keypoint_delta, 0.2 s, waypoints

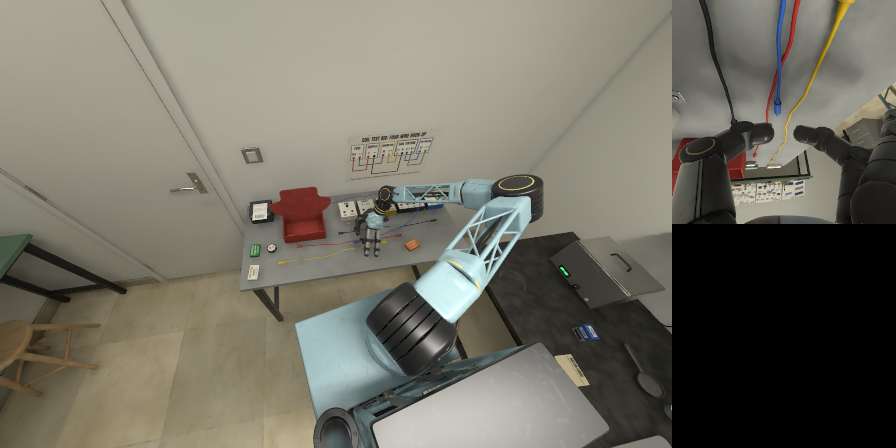R 120 971 633, -45 85 -28, 36 -11 -93, 23, tips 0 -24 158, 30 125 157, 0 22 160, -30 122 159. Camera 1026, 0 80 60, 100 0 0

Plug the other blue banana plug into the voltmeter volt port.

R500504500499500505502499497t500500500i500500500m500500500r500503498
